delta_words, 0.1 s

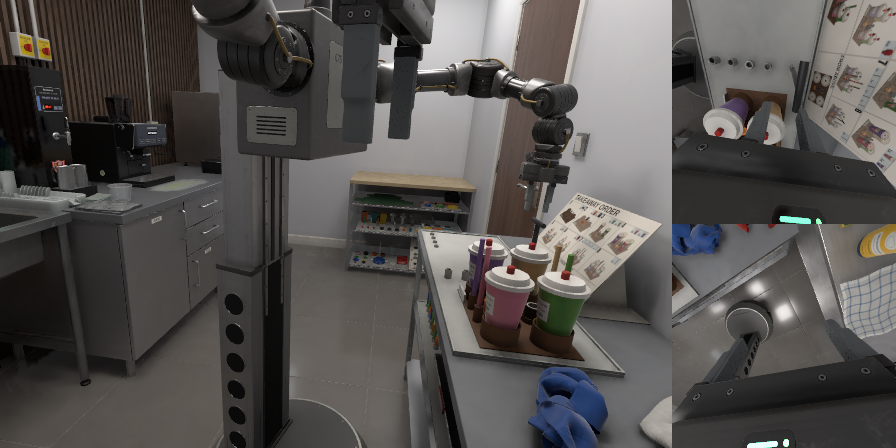R 39 2 321, 0 100 0, -40 0 -92, 110. L 575 206 1007, -1 100 -1, 96 1 -27, 36. Base. Camera 463, 1 27 96, 100 -5 0

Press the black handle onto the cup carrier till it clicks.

R right 0 L right 17 down 2 away 12 ccw 6 B500500500
